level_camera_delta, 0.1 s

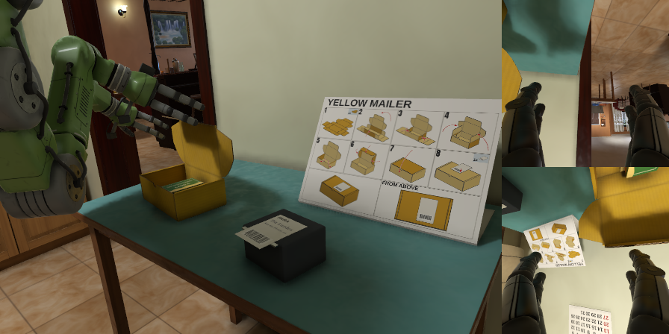R -161 110 853, 77 53 35, -41 -1 91, 126, tips 18 -74 147, 18 74 147, -18 74 146, -18 -74 147. L -370 211 1198, 42 61 67, -85 0 53, 126, tips 18 74 147, 18 -74 147, -18 -74 147, -18 74 147. Base. Camera 388, -2 29 96, 100 8 0

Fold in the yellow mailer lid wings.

R527507454498509503500t500500500i500500500m500500500 L500500500t500499500i500500500m500500500r500500500 B500500500
